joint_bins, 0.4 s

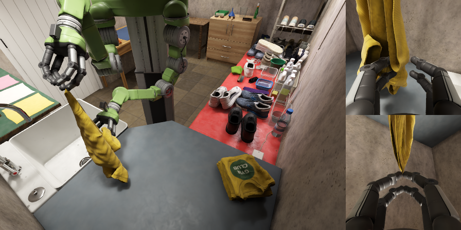R joints -18 48 57 53 118 132 48, 693 -65 1393, 81 2 -59, -2 100 0, 0, tips 18 -9 146, 18 7 145, -18 6 144, -18 -5 144. L joints -40 1 33 85 -28 -57 142, 642 -107 1088, 97 -16 -17, -16 -99 0, 30, tips 18 23 147, 18 -23 146, -18 -23 147, -18 23 146. Torso joints 723. Base. Camera 1040 265 1621, -72 -9 -69, -8 100 -5

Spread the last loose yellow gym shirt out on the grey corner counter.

128 128 128 128 128 128 128 0 128 128 128 128 128 128 128 128 128 128 128 128 128 128 128 128 128 128 128 55 128 127 128 128 129 128 128 128 128 128 128 128 128 128 128 128
